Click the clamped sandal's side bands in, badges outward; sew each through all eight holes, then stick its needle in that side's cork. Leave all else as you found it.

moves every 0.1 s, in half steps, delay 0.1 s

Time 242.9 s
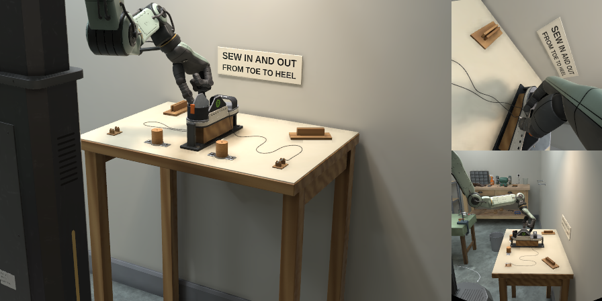C519 R481619708521588458570516569006t519540648i520578652m508553590r487548580e437558623

R499468493526490519500t500501500i501494499
R502470492524492518500t500504500i501493499
R508472490524492518500
R514474487526492519500t501500500i500499500
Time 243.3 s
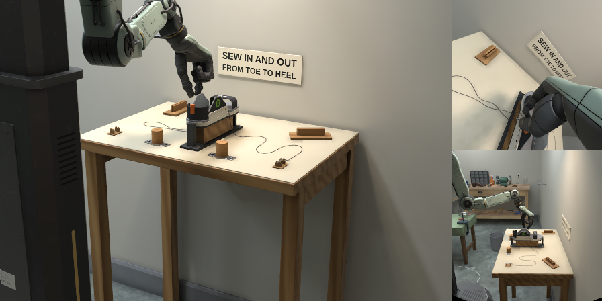C519 R480611707509598480562510578000t519542649i522570650m508553590r487548580e438562611

R521474482527492517500t500500499i500499500m500500498r500500499
R527476480525492516500t500501500m499500500r500501500
R527480480522492514500t500501500m500500499
R517490489513496509500m500500499r500500499
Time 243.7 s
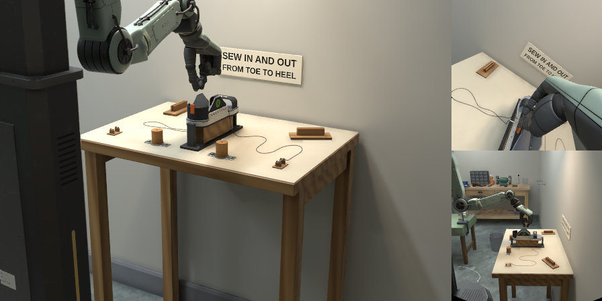C519 R484606704498600498557503582000t520543648i522568650m508553589r487548579e437563601

R506498497m500500498r500500498
R500500500500500500500
hold
Rm500500499r500500499
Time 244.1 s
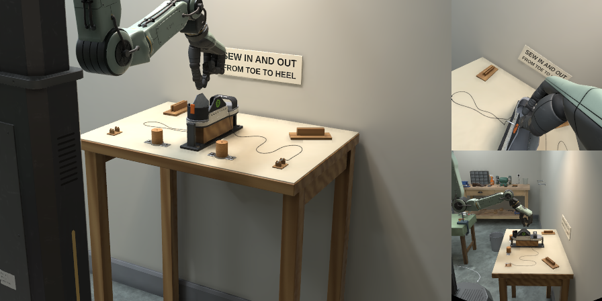C519 R486605703494600503555501584000t520544648i522568650m508553588r487549578e437564598

hold
hold
hold
R516506488502498501500
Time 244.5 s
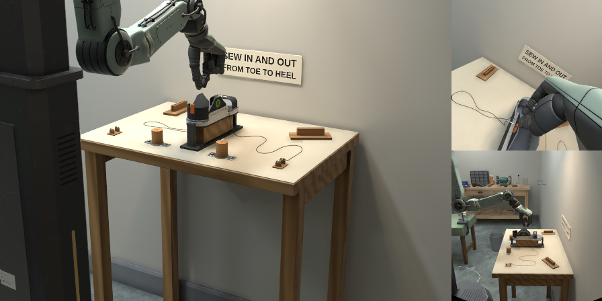C519 R486605703494600503555501584000t520544648i522568650m508553587r487549577e437564598

R530516478505498503500m500500501r500500501
R524532481i500501500m500500502r500500502
R509544491502500501500i500502500r500500503
R500546500m500500502
